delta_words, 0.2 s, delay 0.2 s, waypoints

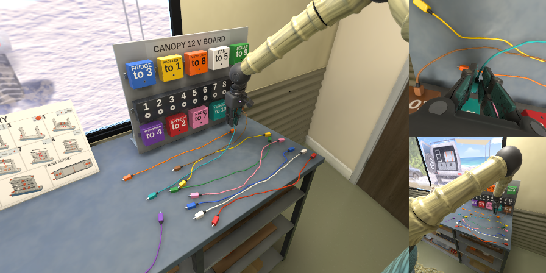R 114 494 884, -9 99 13, -84 0 -54, 14. Camera 1439, -1 55 84, 100 3 0

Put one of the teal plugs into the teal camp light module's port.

R right 6 down 6 away 36 tipaway 1 ccw 2 close 14
